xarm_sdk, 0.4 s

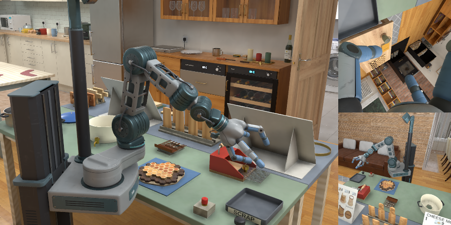R 616 65 241, 78 9 -61, 62 2 79, 70, tips 0 -45 158, 124 0 138, 0 44 158, -124 0 138. Base. Camera 416 -1137 765, -9 95 -31, 100 10 0
arm.set_servo_cartesian([616.3, 65.1, 240.9, 128.0, -2.2, 94.8])
arm.set_gripper_position(371)
arm.move_thumb(0.0, -44.5, 157.5)
arm.move_index(123.8, 0.0, 137.9)
arm.move_middle(0.0, 44.4, 157.6)
arm.move_ring(-123.9, 0.0, 138.3)
base.move(0.0, 0.0, 0.0)

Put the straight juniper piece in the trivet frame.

finish()
